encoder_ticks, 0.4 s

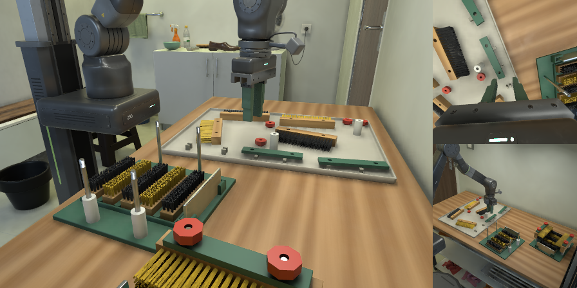R joints 13 47 81 0 53 4, 567 -180 114, 0 0 -100, -29 -96 0, 33. Torso joints 434. Base. Camera 693 -799 301, -30 88 -38, 95 32 -1
2191,2578,2967,2047,2649,2097,33,434,0,0,2048

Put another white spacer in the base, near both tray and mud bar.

2112,2631,2933,2052,2628,2137,33,435,0,0,2048
